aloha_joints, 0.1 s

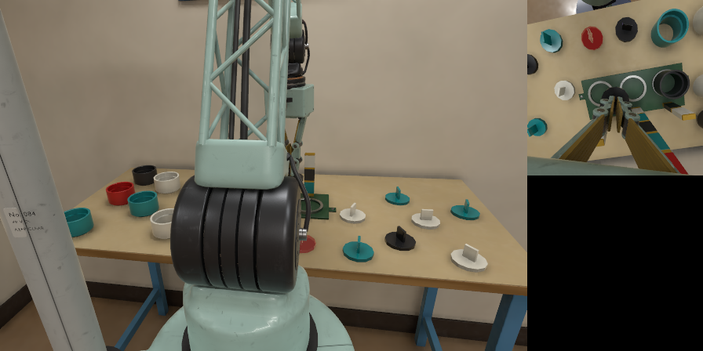R joints 12 24 126 -3 30 21, 594 -133 915, 0 -2 -100, 51 86 -2, 5. Torso joints 33. Base. Camera -327 -16 1289, 92 -3 -39, -5 -100 -3
[0.218, 0.416, 2.199, -0.045, 0.525, 0.360, 0.03, 0.033, 0.000, 0.000, 0.000]

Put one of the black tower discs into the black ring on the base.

[0.137, 0.410, 2.187, -0.001, 0.551, 0.298, 0.00, 0.033, 0.000, 0.000, 0.000]
